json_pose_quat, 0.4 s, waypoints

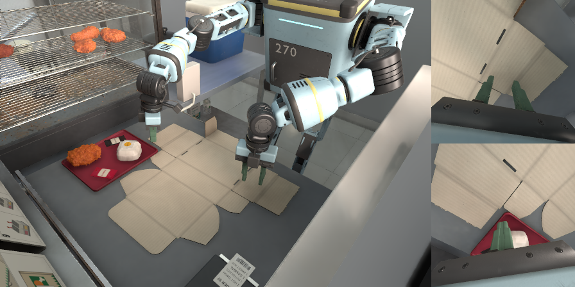R 668 -215 57, 6 -7 -100, 60 80 -2, 0. L 582 154 45, 4 4 -100, -37 93 2, 40. Base. Camera 1104 442 630, -60 -51 -61, -66 75 3
{"right": {"position": [0.668, -0.215, 0.057], "rotation": [0.040, 0.314, 0.948, -0.022], "gripper": 0.000}, "left": {"position": [0.582, 0.154, 0.045], "rotation": [0.023, -0.190, 0.981, 0.014], "gripper": 0.040}, "base": [0.000, 0.000, 0.000]}

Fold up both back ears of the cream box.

{"right": {"position": [0.669, -0.215, 0.056], "rotation": [0.039, 0.314, 0.949, -0.022]}, "left": {"position": [0.487, 0.104, 0.039], "rotation": [0.003, -0.028, 1.000, 0.000]}}
